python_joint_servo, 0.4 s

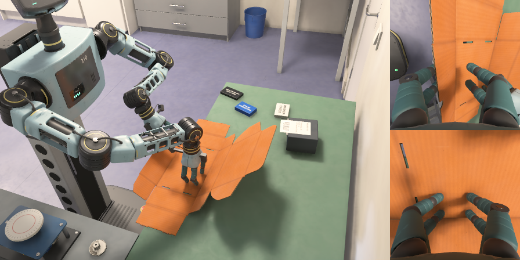R joints 70 9 -87 62 73 -80 -36, 528 -27 817, 0 0 -100, 1 100 0, 40, tips 18 -28 131, 19 28 131, -19 28 131, -19 -28 131. L joints 39 37 -76 131 17 -97 -100, 379 78 853, 50 0 -86, 86 -1 50, 44, tips 19 28 131, 19 -32 131, -19 -32 132, -19 28 131. Torso joints 699. Base. Camera 896 -790 1770, -31 69 -65, 93 36 -7
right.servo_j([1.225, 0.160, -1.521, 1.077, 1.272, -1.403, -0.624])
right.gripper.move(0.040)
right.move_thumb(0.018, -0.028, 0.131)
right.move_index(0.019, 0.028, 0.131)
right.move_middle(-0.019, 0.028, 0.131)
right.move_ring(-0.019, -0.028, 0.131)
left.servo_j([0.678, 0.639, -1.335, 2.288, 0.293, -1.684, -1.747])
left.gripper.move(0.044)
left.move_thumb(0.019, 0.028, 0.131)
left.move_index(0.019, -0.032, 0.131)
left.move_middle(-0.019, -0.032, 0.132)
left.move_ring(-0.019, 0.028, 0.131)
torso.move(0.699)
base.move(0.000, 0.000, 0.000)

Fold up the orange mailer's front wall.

right.servo_j([1.213, 0.156, -1.528, 1.063, 1.268, -1.390, -0.634])
right.gripper.move(0.041)
right.move_thumb(0.018, -0.029, 0.132)
right.move_index(0.019, 0.029, 0.131)
left.servo_j([0.865, 0.462, -1.088, 1.814, 0.842, -1.734, -2.061])
left.gripper.move(0.028)
left.move_thumb(0.019, 0.027, 0.131)
left.move_index(0.019, -0.024, 0.130)
left.move_middle(-0.019, -0.024, 0.130)
